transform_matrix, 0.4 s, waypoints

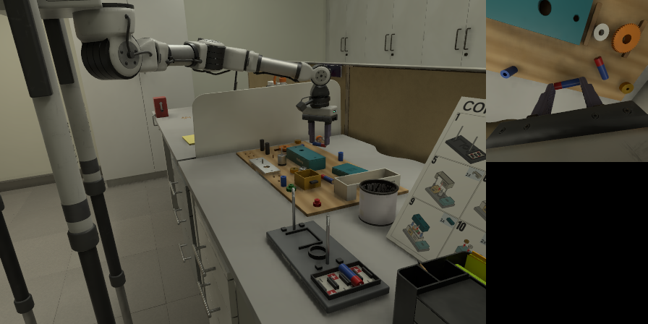R 864 117 52, 0 0 -100, -48 88 0, 48. Base. Camera 263 -887 382, 28 90 -32, 94 -32 -7
matrix: -0.880 -0.476 0.002 0.864 -0.476 0.880 0.002 0.117 -0.003 0.001 -1.000 0.052; gripper: 0.048
base: 0.000 0.000 0.000

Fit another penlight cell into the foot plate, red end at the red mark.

matrix: -0.874 -0.486 0.001 0.833 -0.486 0.874 -0.002 0.064 0.000 -0.002 -1.000 0.138; gripper: 0.043
